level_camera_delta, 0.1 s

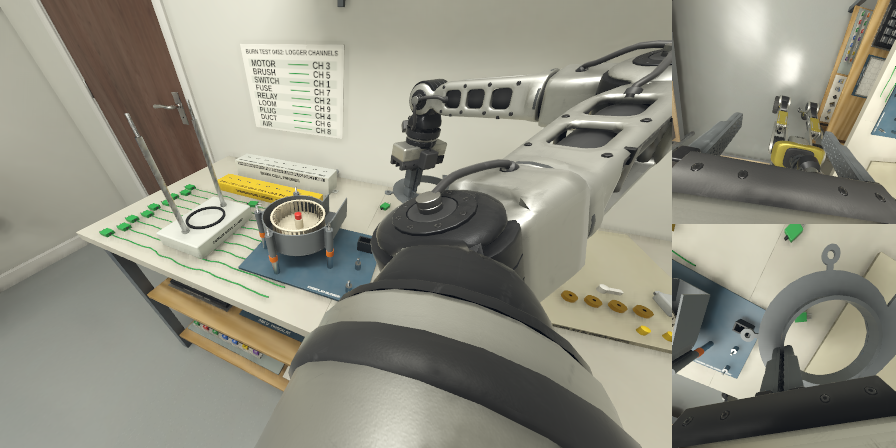R 185 301 520, 0 100 0, 93 0 36, 3. L -304 46 -131, 0 100 0, 40 0 91, 110. Base. Head -66 38. Camera 488, 0 61 79, 100 0 0

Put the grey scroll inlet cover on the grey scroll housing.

R446500495500501501497 L500500500 E500500
